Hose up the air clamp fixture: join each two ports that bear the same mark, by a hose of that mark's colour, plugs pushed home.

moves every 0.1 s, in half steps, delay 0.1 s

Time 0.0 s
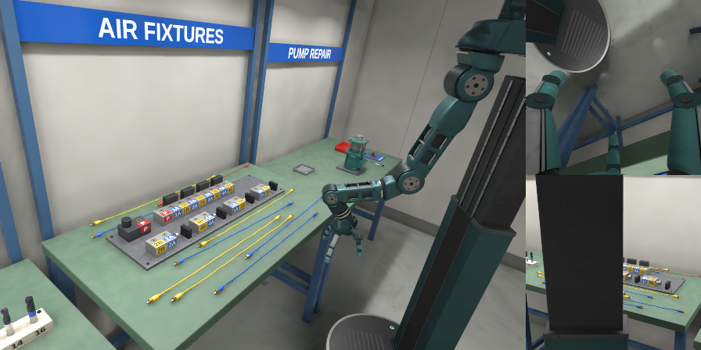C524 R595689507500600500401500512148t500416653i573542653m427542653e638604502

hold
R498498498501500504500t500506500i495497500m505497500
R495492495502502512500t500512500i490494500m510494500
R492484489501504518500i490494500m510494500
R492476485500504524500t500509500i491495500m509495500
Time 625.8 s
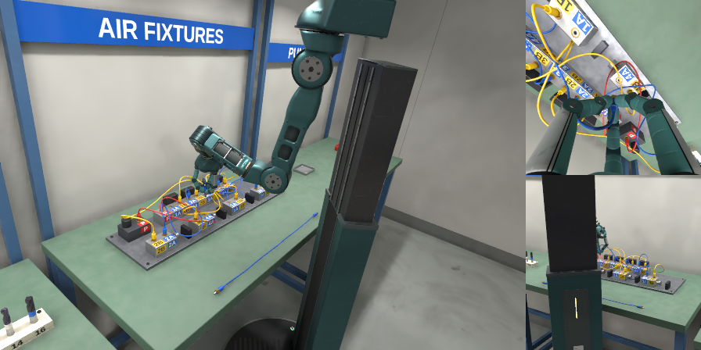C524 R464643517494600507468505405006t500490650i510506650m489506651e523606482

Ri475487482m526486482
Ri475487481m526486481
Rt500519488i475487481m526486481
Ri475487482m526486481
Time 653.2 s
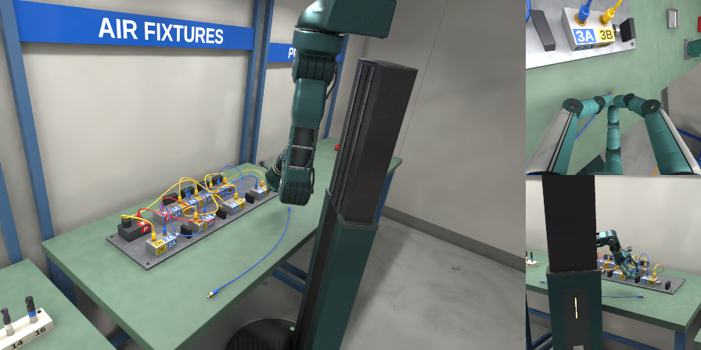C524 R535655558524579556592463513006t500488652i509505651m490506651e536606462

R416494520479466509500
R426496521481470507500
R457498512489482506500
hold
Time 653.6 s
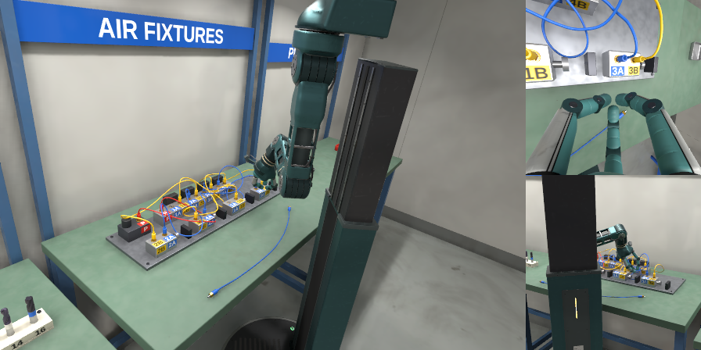C524 R519654562508587548588471538009t500487652i511506652m489506652e537607474

hold
hold
R513482490504500499500t500494500i505503500m495503500
R527464480508500501500t500492500i507504500m493504500
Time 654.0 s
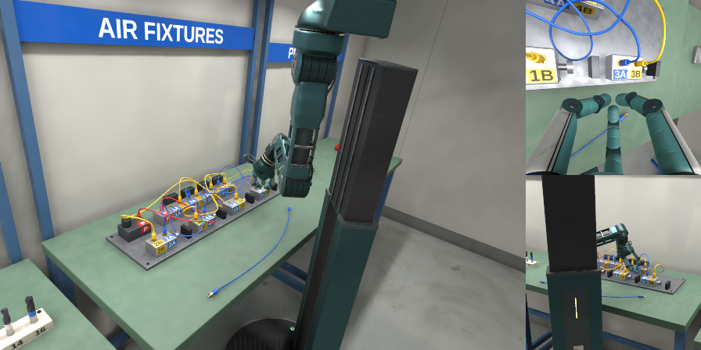C524 R519654562507587548588472539009t500487652i511507652m489507652e537607476

R558460465519502503500
R584474453529504502500
R601506455538508500500
R598540465544510498500
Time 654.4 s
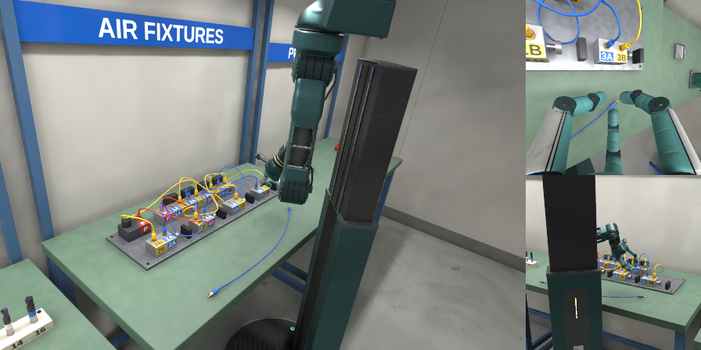C524 R532647555506579561589468533024t500479652i518510652m482510652e535606463

R583574484544512496500
R563592499538512494500
R540592510523508495500
R522580513514506496500
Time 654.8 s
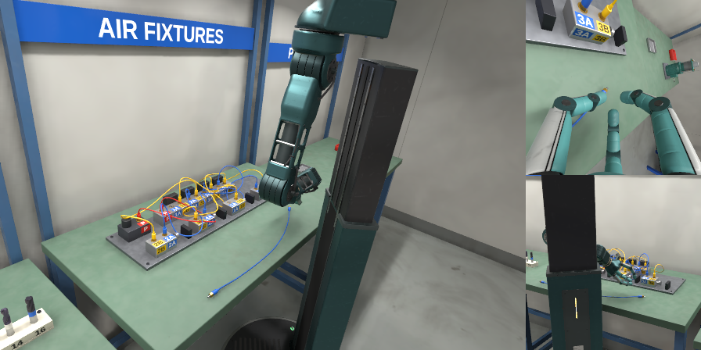C524 R548662553512559580590460515025t500479652i518510652m482510652e522603455

R512558512
R505538507
R501518504
R498508502
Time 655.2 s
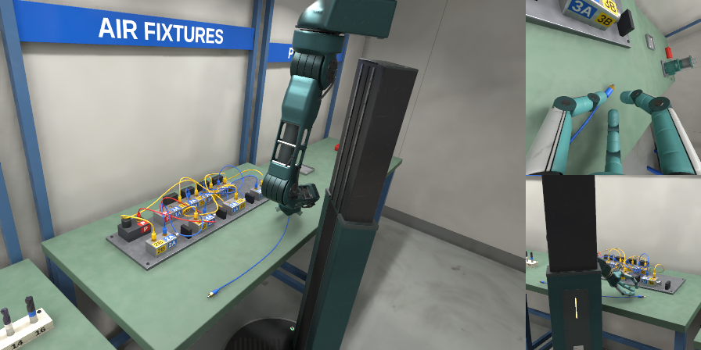C524 R550673555514555582590458512025t500479652i518510652m482510652e524604460

hold
hold
hold
R505510519500496500500
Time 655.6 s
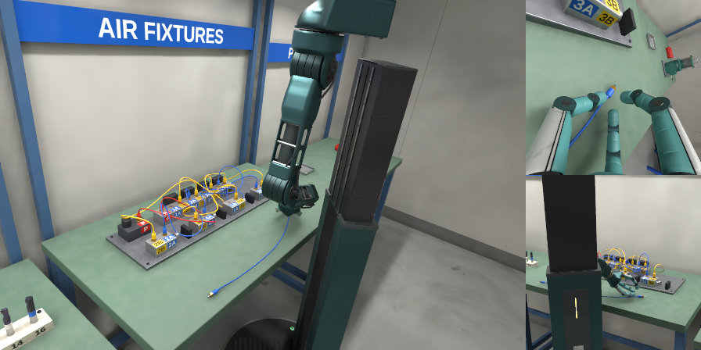C524 R550673555514556582590458512025t500479652i518510652m482510652e525605461

R508520537500494500500
R506524540498494500500
R504524528
R502516516
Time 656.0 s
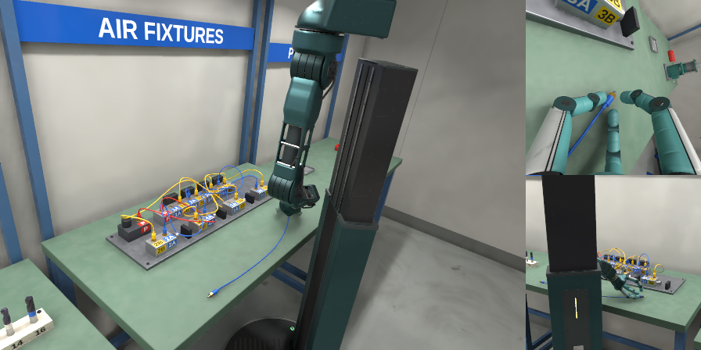C524 R551677562512556582590458516025t500479652i518510652m482510652e529606466

R501508506t500502500i498499500m502499500
R500506500t500503500i496498500m503498500
Rt500503501
Rt500503501i496498500m503498501
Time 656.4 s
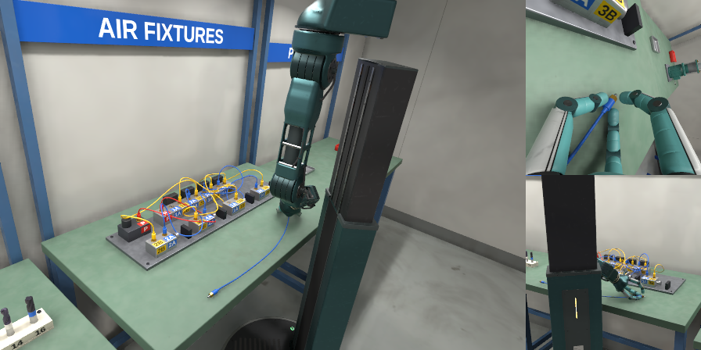C524 R551678563511556582590458516019t500483651i516509652m485509652e531607469

R500504498t500503501i496498500m503498501
R500504498t500499500i499499499m501500500
Rt500502498i496497497m504498497
Rt500505497i492496496m508496495
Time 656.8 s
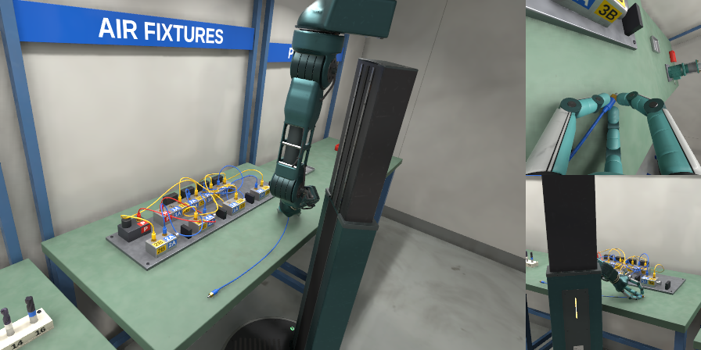C524 R551679563512556582590458516013t500485652i513507652m487508652e531607469

Rt500507497i492495496m509495495
R500500498
R500494498i496498498
R500484498t500505498i499500500m507496497
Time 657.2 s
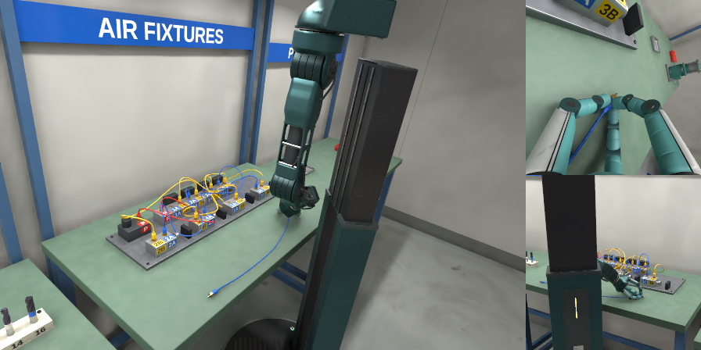C524 R551679563511556582590459516006t500486651i505503648m488507651e531607469

R500472500t500502499i504502502m503498498
R500464500i505503503m502498499
R500464500
R500470500t500502499
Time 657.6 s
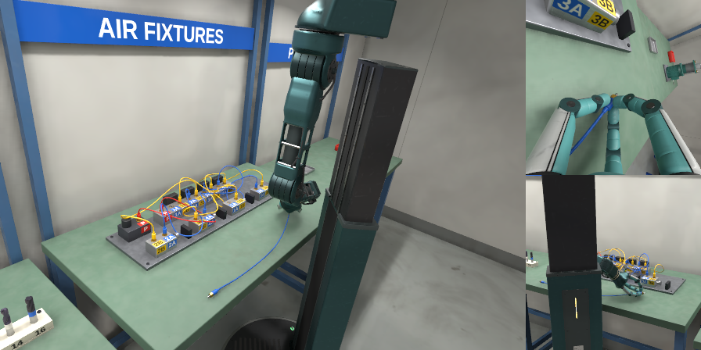C524 R551673563511556582590459516009t500486651i508504649m487507651e530606467

R500480500
R500490500
hold
hold
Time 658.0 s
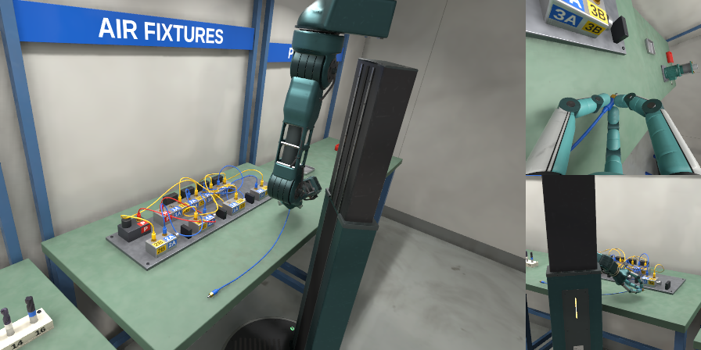C524 R551669563512556582590459516010t500485651i509505650m487507652e529606465

R484490500498500500500
R467480499494498501500
R453474499492496499500
R449472499492494499500
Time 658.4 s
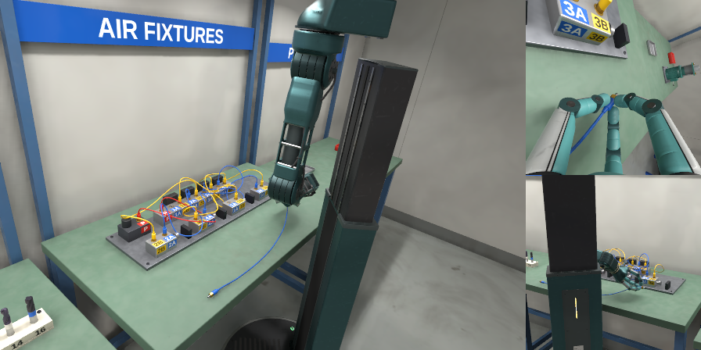C524 R547667563511559580590459518010t500485651i509505650m487507652e529606463

R441470499488492502500
R435468499486492502500
R431468500484492500500
R428470503482490501500
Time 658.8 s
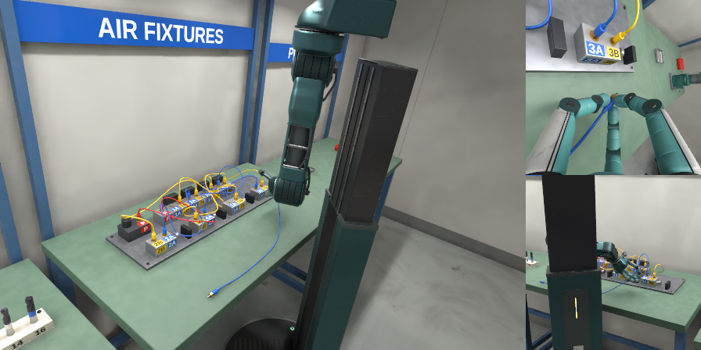C524 R534661562507566575588461526010t500485651i509505650m487507652e532605460

R426476507480490501500
R425484513476488502500t500503499i499500499m504497498
R424490521470486500500m503497499
R425494529468484501500m504497498
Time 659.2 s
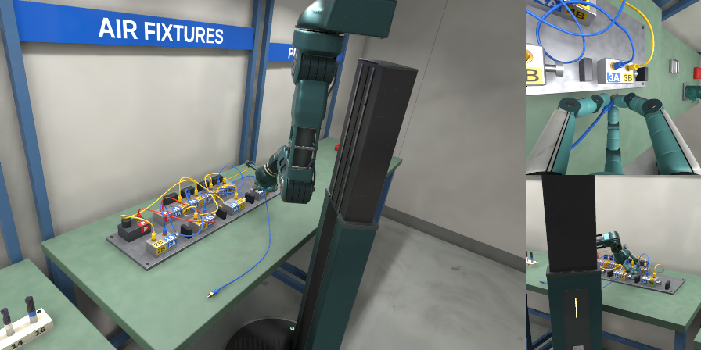C524 R518656563502577564586466538009t500485652i508505650m487507651e537606465

R435502540470484500500t500504499i499499500m505496498
R448512548472486502500t500505498i498499499m506496497
R465522548478488501500t500506497i497498498m507495496
R476530542482490503500i496498498m508495495
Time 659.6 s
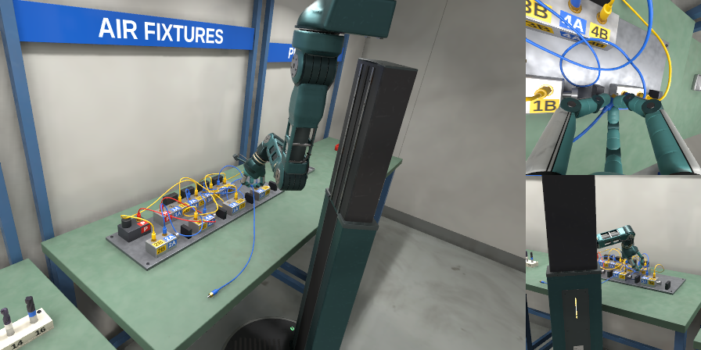C524 R505658571496588547581475553008t500486652i507504649m488507652e535607486

R484536527490494501500i498499499m507495496
R492536513m508495496
R497526505500500500500t500507497i498499499m508494495
R500512502t500504498i502501501m505496497
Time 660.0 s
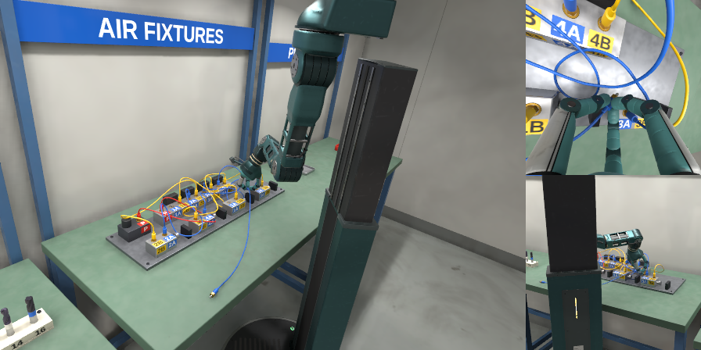C524 R502666576494591541579479557005t500486651i505503648m488507651e533605498

Rt500502500i505503503m502498499
R500500500t500502499i505503503m502498499
Rm502497499
Rm503497498
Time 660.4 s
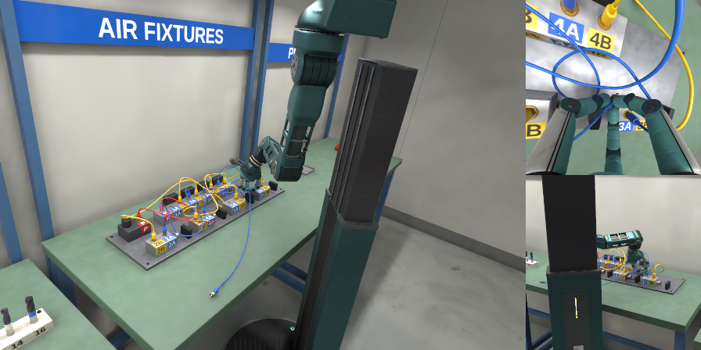C524 R502666576494591541579479557009t500485652i508505650m487507652e533605498

hold
hold
R499504496t500503499m503498499
R501508494498500500500
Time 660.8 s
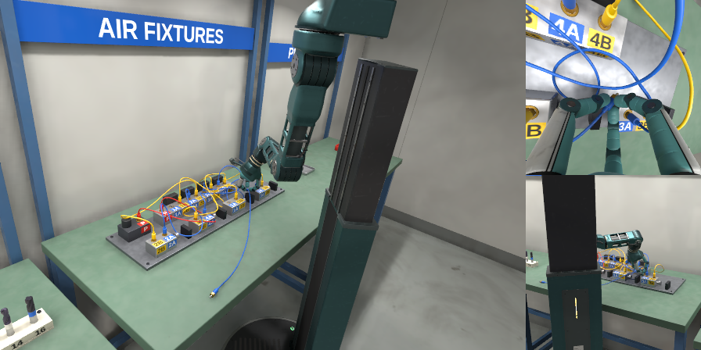C524 R502666576494591541579479557010t500485652i509505650m487507652e533605498

R501510492
R501508494
R501510492
R503512492
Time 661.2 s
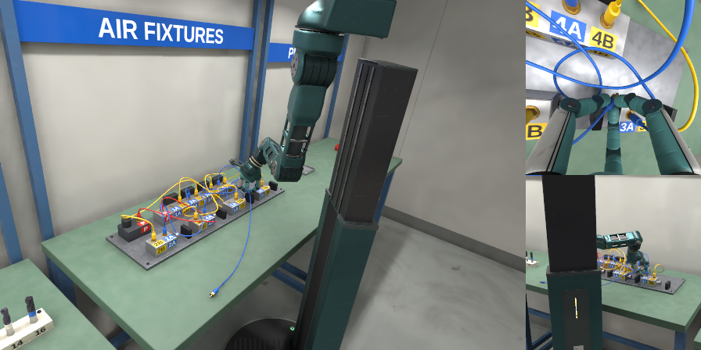C524 R502667576494591541579480557009t500486652i509505650m488507652e533605498

R503512490m502499499
R503512490t500502500
Rt500501500i501501501
hold
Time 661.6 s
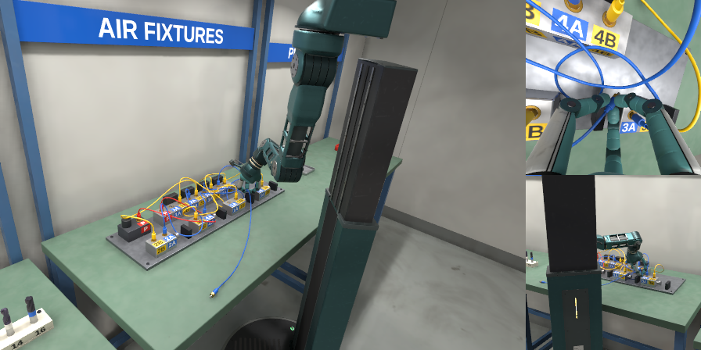C524 R502668575494591540579480557011t500485652i510506651m487507652e533605497

Rm501500500
R502502498i497498498
Ri497498498m500501500
Ri497499499m501499500
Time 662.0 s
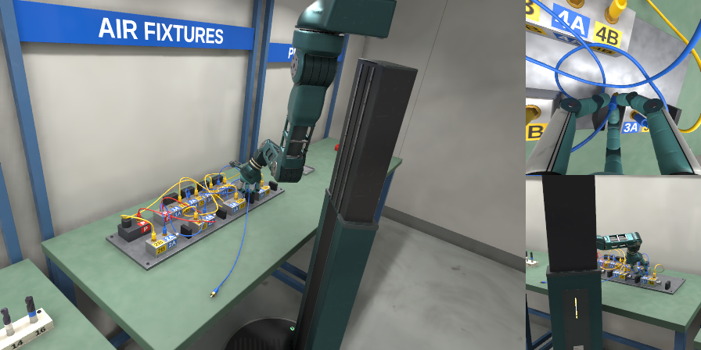C524 R502669575494591540579480557011t500486652i512507652m488507652e533605497

hold
Rt500501500i497499499
hold
hold
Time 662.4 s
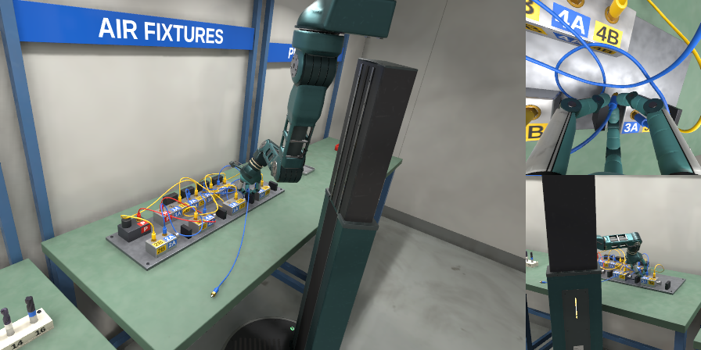C524 R503669574494591540579480557011t500486652i512507652m488507652e533605497

Rm500500499
Rt500508496i486493492m510495495
Rt500519489i474485480m523488484
R500498500t500528481i464480466m533482472
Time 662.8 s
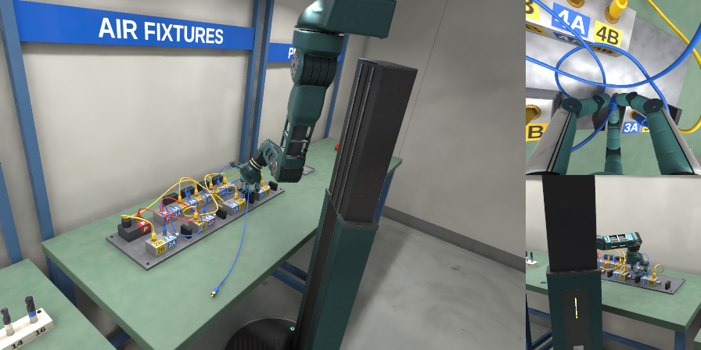C524 R503669575494591540579480557009t500487652i511507652m490506651e533605497

Rt500529480i463479464m533482470
Rt501526483i466481469m531484474
Rt501521487i471484477m525488482
R499490504498500500500t501520488i473485478m523489483
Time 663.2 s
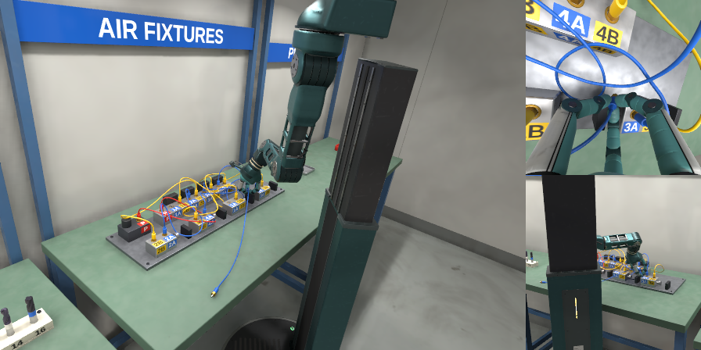C524 R503669574494591540579480557006t500488651i510506650m491505650e533605497

R497476510496502499500t501520488i472485478m524489483
R498462514488504500500t501520488i472485478m524489483
R501452510474508502500t501520488i472485478m524489483
R503444495468518505500t500521488i475485481m524486482
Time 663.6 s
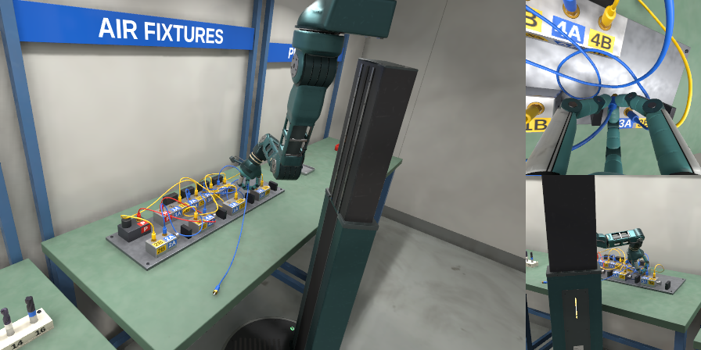C524 R502663576495594534580483557006t500488651i510506651m491505650e532604500

R505444479469528507500t500522486i473484479m526485480
R504448461471534508500t500521488i474485481m524486482
R502452447469538511500t500524485i471483477m527484478
R501460439471544510500t500526482i468482472m530483473
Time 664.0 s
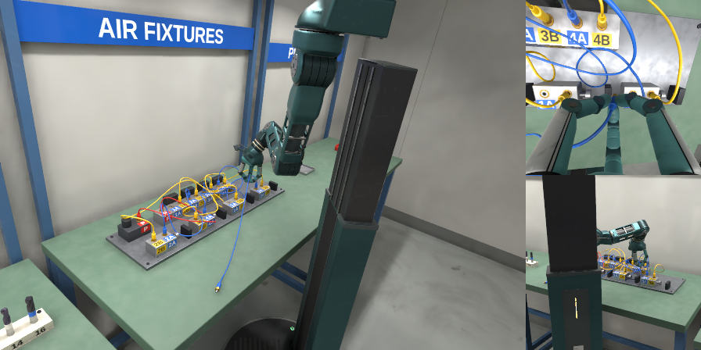C524 R503652570495599514591499542006t500488651i510506651m491505650e532603505

R501468439475550508500t500529480i465480468m533481470
R498476442479554507500
R494480442481556507500t500527482i468481471m531482473
R485486442481556507500t500521487i473485479m525486481
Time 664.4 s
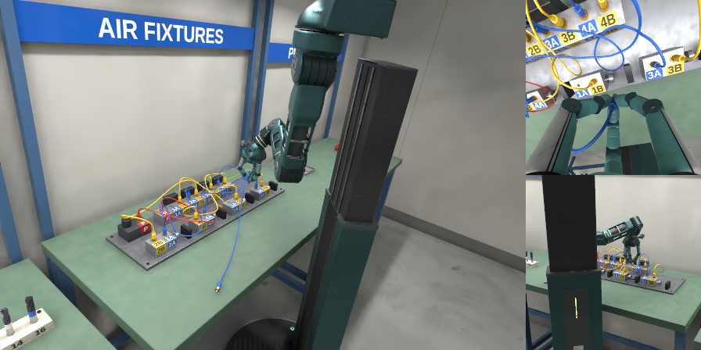C524 R503646557491600499599509506006t500488651i510506651m491505650e534605497

R475492443482556505500t500523485i471483477m527484478
R462500449486556502500t500522487i473484479m525485480
R451508453488554502500t500525484i470483475m529484476
R448516461492550501500t500528481i467481470m531482472
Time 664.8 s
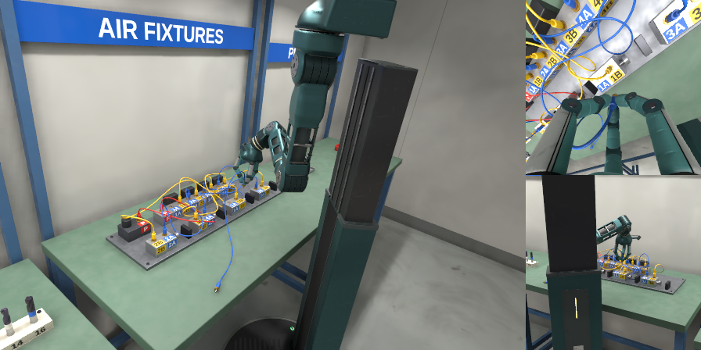C524 R497645546486599492593510465006t500488651i510506651m491505650e535607484

R454524472494542501500t500529480i465480468m533481470
R462534487496532501500t500526482i468482472m530483474
R469544498498524502500t500525483i469482473m529483475
R477546507500514502500t500520488i475485481m524486482
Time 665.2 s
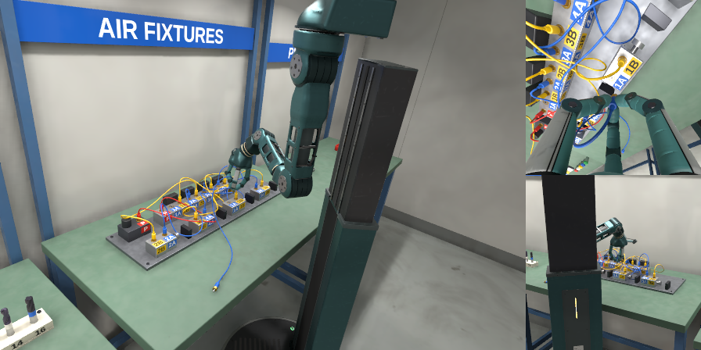C524 R488650541484598492580508440006t500488651i510506651m491505650e538607476

R486540514500506500500t500523485i471483476m527484478
R492528515t500523486i472484477m526485479
R495516509t500521488i474485481m524486482
R499506504
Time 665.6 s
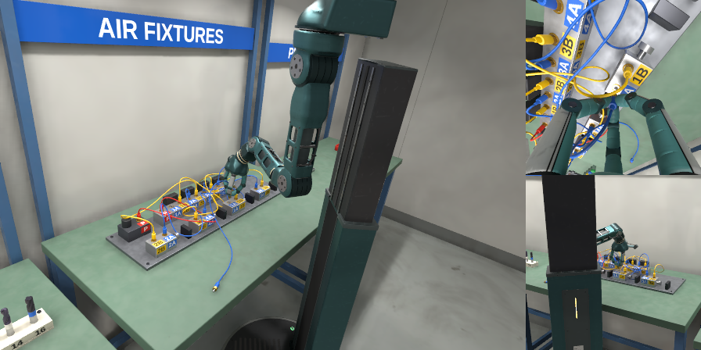C524 R485658544483598493577508437006t500488651i510506651m491505650e537607477

hold
hold
hold
hold
hold
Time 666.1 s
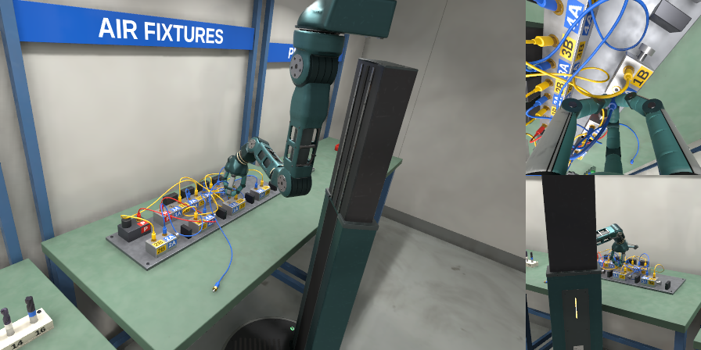C524 R485658544483598493577509437006t500488651i510506651m491505650e537607478

R500506500
R500510500
R500508500
R500504500
hold
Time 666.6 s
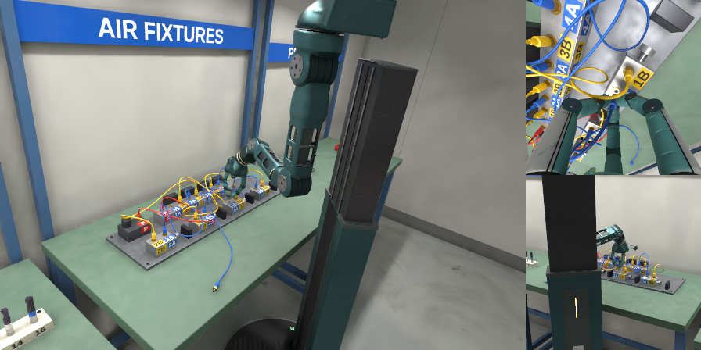C524 R485660544483598493577509437006t500488651i510506651m491505650e537607478

hold
hold
R499500496508502501500
R499502496516502500500
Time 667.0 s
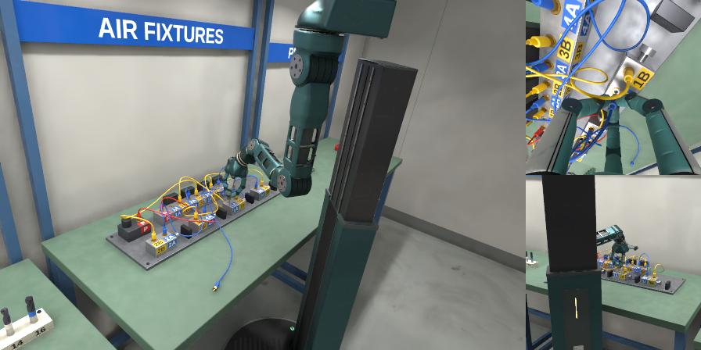C524 R485660544483598494577509437006t500488651i510506651m491505650e537607478

R501504496514502500500
R500506498
R500506500
R500506502
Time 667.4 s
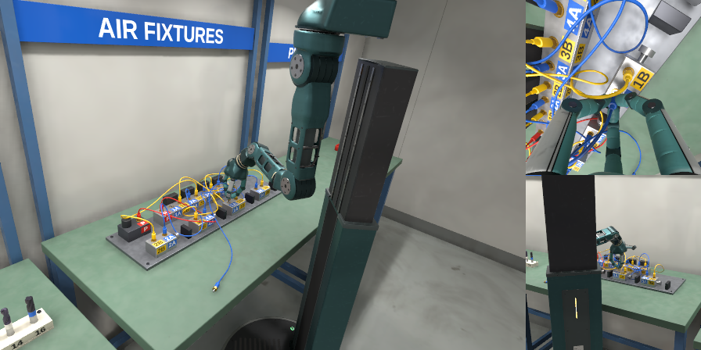C524 R485661543483599501576514437006t500488651i510506651m491505650e539607473

R500508502
R500508500
R500508498
Rt500524485i471483476m527484478
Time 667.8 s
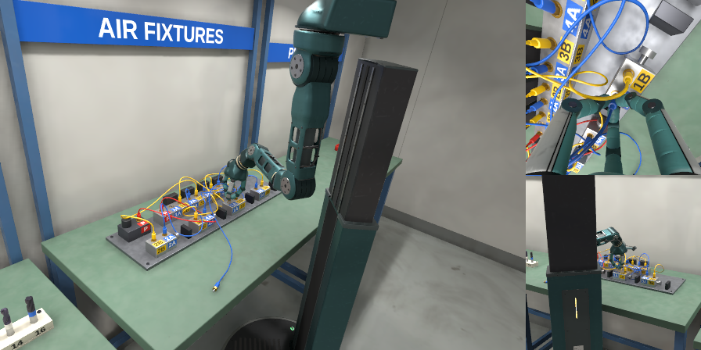C524 R485662544483599502576514437006t500488651i510506651m491505650e539607473

Rt500527482i468481472m530483474
Rt500529479i465480467m533481469
hold
Ri465480468m533481470
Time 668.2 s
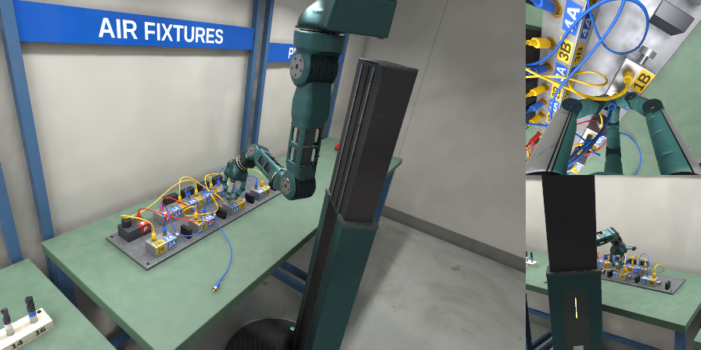C524 R485662544483599502576514437006t500488651i510506651m491505650e539607473

R500506498t500529480
R500510498
R500516500
R500520500
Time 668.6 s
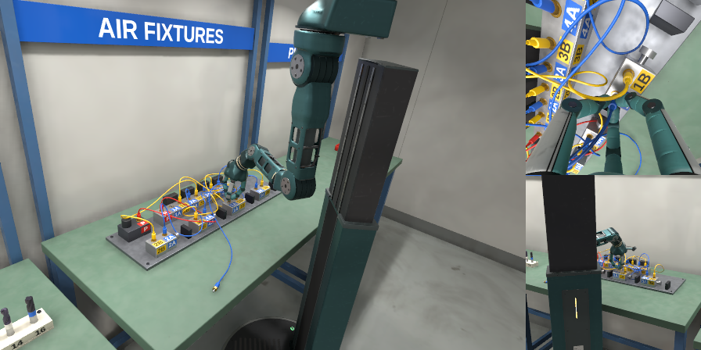C524 R485662544483598502576515437006t500488651i510506651m491505650e539607473

R500524498
R500526498
R499530496
R499530496
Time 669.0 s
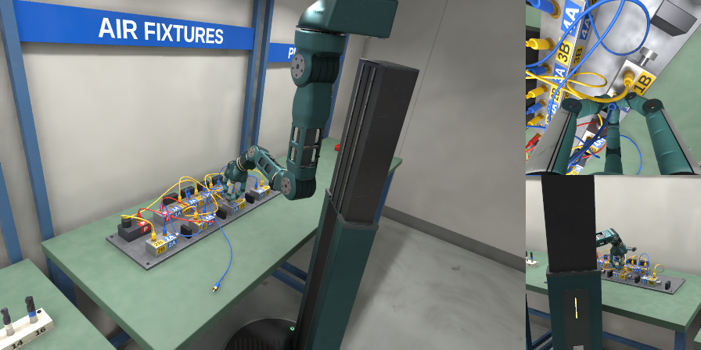C524 R485663544482598502576515437006t500488651i510506650m491505649e539607474

R500524498
R500524498
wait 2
R500522498
R500514498
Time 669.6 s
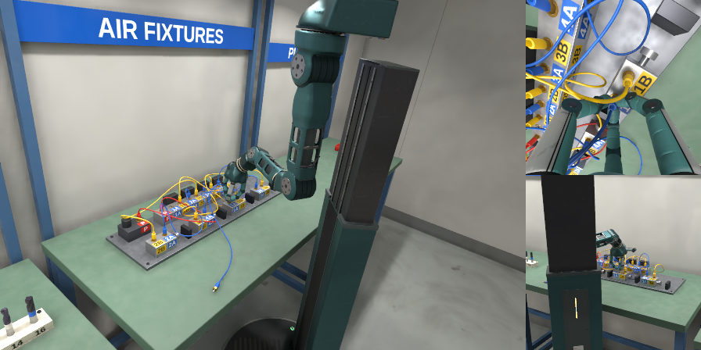C524 R485664544482598503576516437006t500488651i510506650m491505649e539607474

R500506498
R500500498
R500496498
R500496498
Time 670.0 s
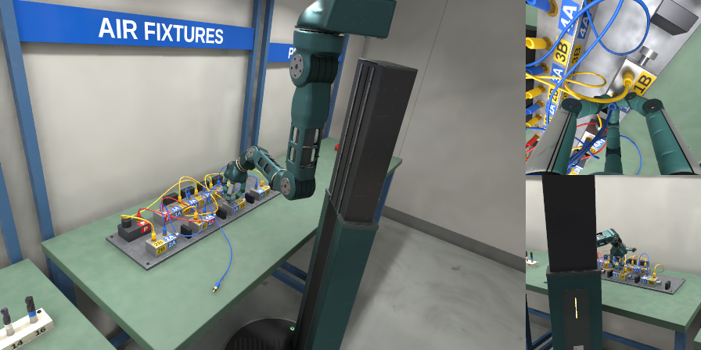C524 R485664544483599502576514437006t500488651i510506651m491505650e539607473

Rt500525484i470483475m528484477
Rt500524485i471483476m527485478
Rt500527482i468482472m530483474
Rt500529480i465480468m533481470
hold
Rm532481471
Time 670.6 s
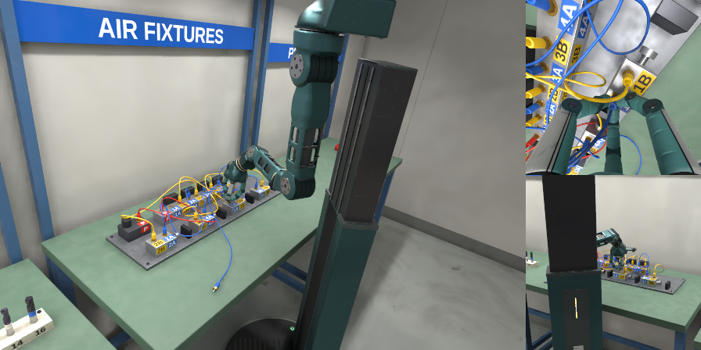C524 R485664544483599501576514437006t500488651i510506651m491505650e539607474

Rt500522486i473485478m525486480
Rt500506496i491495494m508495495
Rt500495501i504503501m494503502
Rt500493502i506504502m492504503
R500500500t500493502i507504502m492505503
Rt500496501m495503502
Rt500499500i501501500m499501500
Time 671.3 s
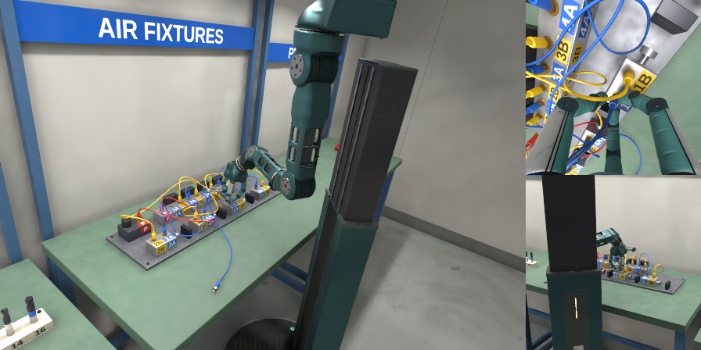C524 R485663544483599501576514437021t500481653i516509653m484509653e539607474

R500496500t500499500i501501500m498501500
R500478500
R502456500
R513430504
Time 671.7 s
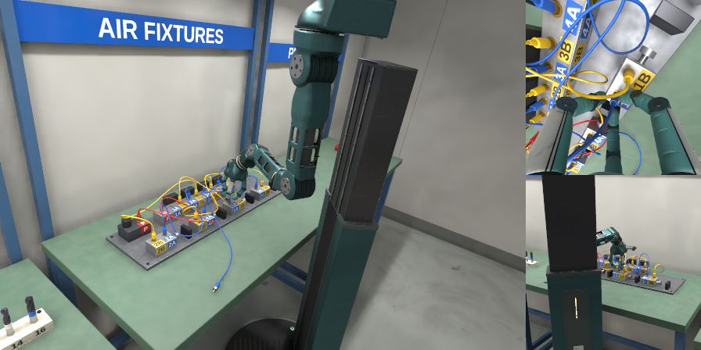C524 R485661544483599501576514437025t500479653i518510653m482510653e539607474

R525410502
R543404477500496500500
R555412445502490500500
R531440423509466507500
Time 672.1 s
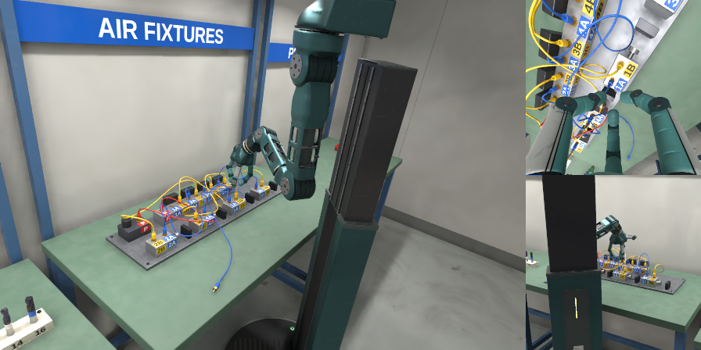C524 R491642541483598502577515438025t500479653i518510653m481511653e539607472

R498466415516440512500
R474486417521428517500
R463496425523426519500
R457504429525426521500
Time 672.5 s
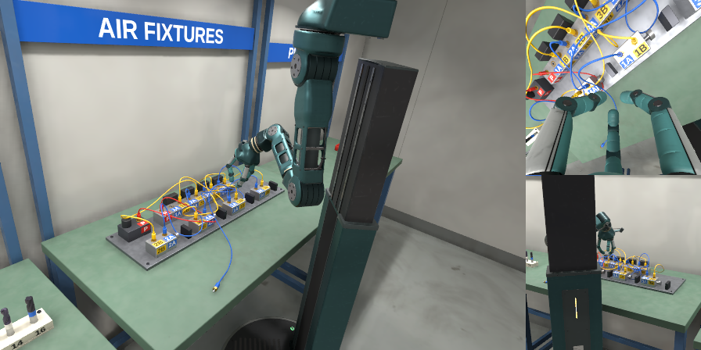C524 R491635524472596505593528476025t500479653i518510653m481511653e543605460

R455508430526426523500
R457512427524426525500
R457514425524428527500
R459516427524428529500
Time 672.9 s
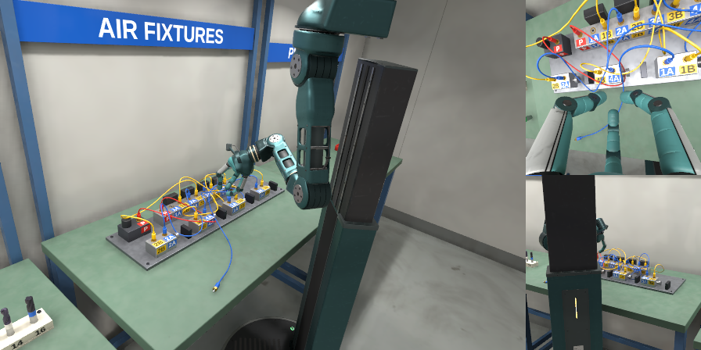C524 R481637509455589503585542532025t500479653i518510653m481511653e547603453

R461516427524428529500
R463518429524430529500
R465520428525430531500
R467520428525430533500
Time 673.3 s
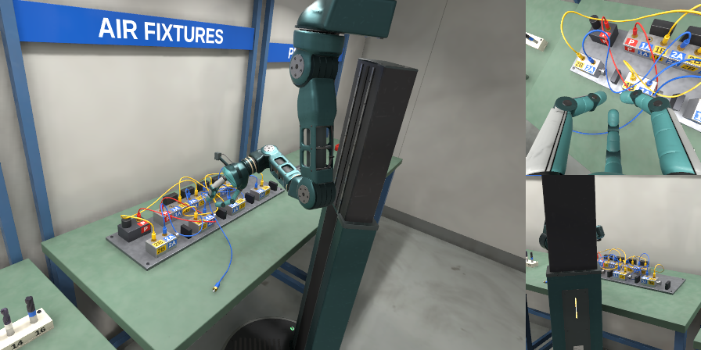C524 R473640494439578491548546575025t500479653i518510653m481511653e550603454

R471520427525432533500
R477522427527432532500
R481524426527432534500
R487524423527432534500
